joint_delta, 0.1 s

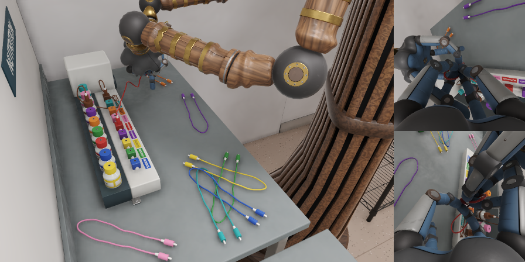R joints 23 29 -58 68 74 -74 6, 621 99 1039, -19 74 -64, 97 24 -1, 0, tips 0 -7 161, 126 0 173, -1 6 161, -125 0 174. L joints 81 21 -94 100 55 -74 -11, 616 117 1074, 23 -62 -75, -85 25 -47, 3, tips 0 7 180, 16 0 177, 1 -15 179, -10 -3 183. Torso joints 707. Base. Camera 219 988 1562, 19 -75 -63, -97 -24 1

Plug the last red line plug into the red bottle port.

R500500500500500500501500t500517485i498500501m501474474r495500496 L496500503499501501500497t500492495i497500498m499508496r515502492 B500500500
